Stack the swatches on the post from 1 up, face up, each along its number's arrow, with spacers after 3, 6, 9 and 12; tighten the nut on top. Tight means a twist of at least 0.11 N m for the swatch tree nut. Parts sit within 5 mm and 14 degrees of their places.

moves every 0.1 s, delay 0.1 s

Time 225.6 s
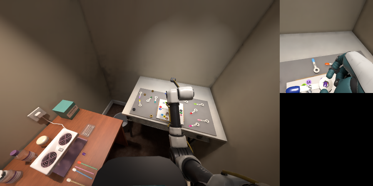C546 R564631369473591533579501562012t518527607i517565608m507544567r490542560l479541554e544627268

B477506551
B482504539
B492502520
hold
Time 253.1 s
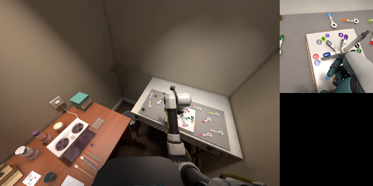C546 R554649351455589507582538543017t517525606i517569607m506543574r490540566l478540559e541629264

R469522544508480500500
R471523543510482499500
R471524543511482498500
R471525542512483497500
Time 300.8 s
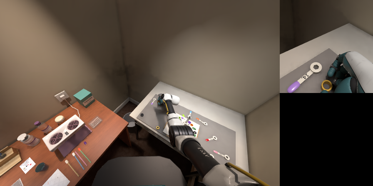C546 R542679393458591506515500599017t517525606i517569607m507544575r490540566l479539560e546613290

R500507498
R500503499
Rt500502500i500495500
Ri501495500
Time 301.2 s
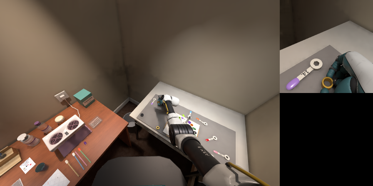C546 R543682393458591506515500599011t517528606i518565608m507544575r490540566l479539560e546612291

Rt500502500i500498500
Rt500500499i500499499m500500499
Rt500502499i500498498m500500497r500500497l501501498
Rt500501499
Rt500502500i500497499m500500497r500500497l501500497
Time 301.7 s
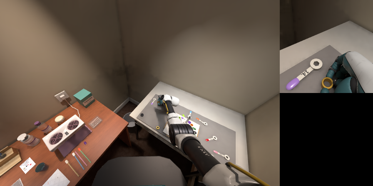C546 R543682393458591506515500599009t517529606i518563607m507544573r490540565l479539559e546612291

R499496499m500500497r500500497l500500498
R499492499m500500497r500501498l500500498
R499486499
R500480499
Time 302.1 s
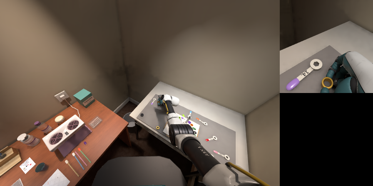C546 R543681393458591506515500599008t517530606i518563608m507544569r490540561l479539556e546612291

R503472494500497500500
R509463488500492501500
R516458479500487502500
R522455471501484503500
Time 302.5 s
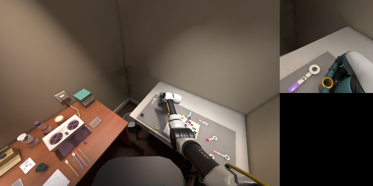C546 R544672391458591505511500599008t517530606i518563608m507544569r490541561l479540556e548616287

R525457464501483503500m500500499r499500499l500501499
R526458460500483502500i501496499
R526460458500483501500t501502499m500500498r500501498l500501498
R526461457500484501500t501503498i501495498m500500498r500501498
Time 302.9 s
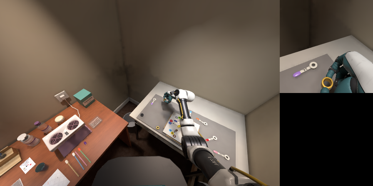C546 R552658381456590498493499600008t517530606i518563608m507544568r490541561l479540555e562620278

R526462456499484501500m500500498r500501498l500500498
R526462455499484501500m500500498
R526464454499484501500t500503499l500500499
R525465453499484500500
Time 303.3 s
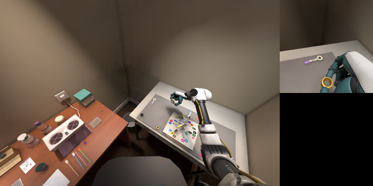C546 R563642363457590488471499596008t518530606i518563608m507544566r490542558l478541553e581617268

R525467451499484499500
R524470450499483499500
R520479450499483499500
R517490452499483499500
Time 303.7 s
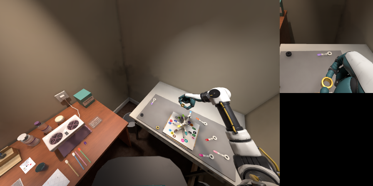C546 R573630344462590479452500587008t518530606i518563608m507544565r490542558l478541552e603605256

R512502460500486500500
R507510472501490500500
R503511484501494501500
R500506493t500501499i501496499
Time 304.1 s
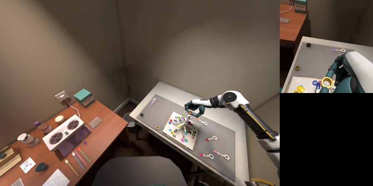C546 R578630329468591473436501577008t518530606i518563608m507544565r490542558l478541552e617588246

R500501499500499500500m500500501r500500501l501500501
Ri500496499m500500502
Ri500496498r500499502l501500502
Rm500500502
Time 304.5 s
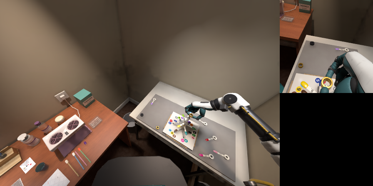C546 R579632327468591472434500575008t518530606i518563609m507544566r490542559l479541553e617588244

hold
R499502500500500501500
R499508500500500502500
R499513500501500503500
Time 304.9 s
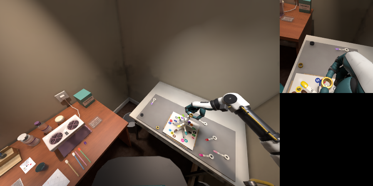C546 R579632327468591472434500575008t518530606i518563608m507544568r490541560l479541554e617588244

R499512500
R499511500
R499510500
R499513500
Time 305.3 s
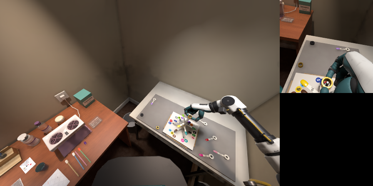C546 R579637327466590473434497575008t518530606i518563608m507544568r490541560l479541555e615592244

R499518500
R499524499
R499529499
R499527500
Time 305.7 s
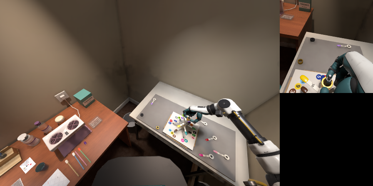C546 R579644327466590473434497575008t518530606i518563608m507544568r490541560l479541555e611598244

R499521500
R499513500i500498499
R499506500t500501500i500500501
R499502500t500498500i500502500
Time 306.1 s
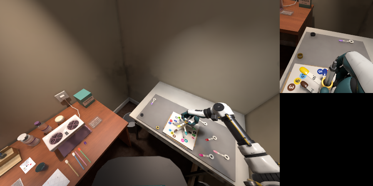C546 R579653327466590473434498575008t518530606i518563608m507544568r490541560l479541555e607604245

Rt500495500i500504500
Rt499491501i499509499m500500502r500500501l500499501
Rt499492501i499508499m500500504r500499503l500500502
Rt499496500i499505499m500500505r500498503l500500503
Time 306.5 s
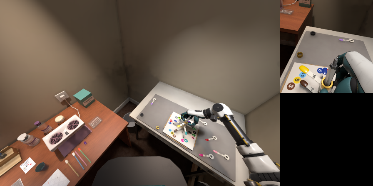C546 R579654327466590473434497575015t518525607i517568609m507544568r490541560l479540555e606605245

R499497500r500499503l500500502
R501491502m500500503r500500502l500500502
R505484505499500499500r500500502
R512476511499500498500r500500502l500500501
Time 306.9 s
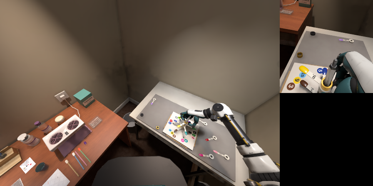C546 R579653328466590473434498575022t517521607i517573608m507544573r490540564l478540558e606604245

R520473517499501497500l500499501
R530480519499508498500i500499500r500501501
R537493517499515499500
R542508511499520500500l501500501
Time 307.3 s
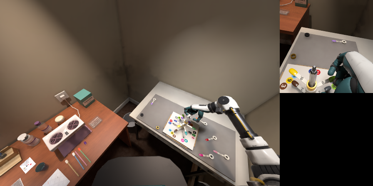C546 R586645333467591473436500577022t517521607i517572608m507544574r490540566l478539559e608601250

R543516508500521499500
R543523504500521499500
R543525502500522499500
R543528500500522499500
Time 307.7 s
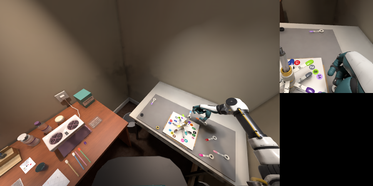C546 R602650338461590481459501591021t517521607i517572608m507544574r490540566l479539560e611597249

R541529500500521499500
R539531499500521499500
R536532498501521499500
R531531497501520499500
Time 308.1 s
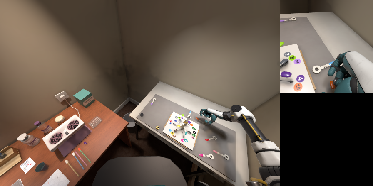C546 R619662338458590492486502599021t517521607i517572608m507544574r490540566l479539560e610598248

R524529497501518499500
R515524498501514499500
R509518499500510499500
R503510499500505500500
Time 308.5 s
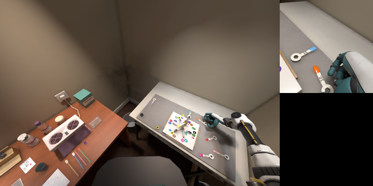C546 R629673338458591504510501600021t517521607i517572608m507544574r490540566l479539560e607602249

hold
hold
R498498500
hold
hold
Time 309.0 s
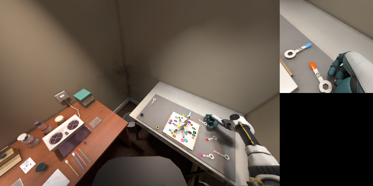C546 R630677338458590505514501599021t517521607i517572608m507544574r490540566l479539560e606603250

R498502499500501499500
R498507500
R498510500
R498509500501500499500t500505500i500495500
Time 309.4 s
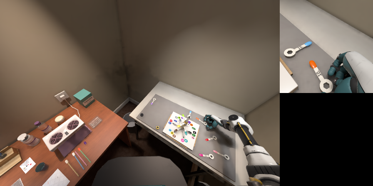C546 R630679338458591506515501599021t517521607i517572608m507544574r490540566l479539560e606604250

R498506500
R498503499i500495500
Rt500503500i500495500
Ri500495500
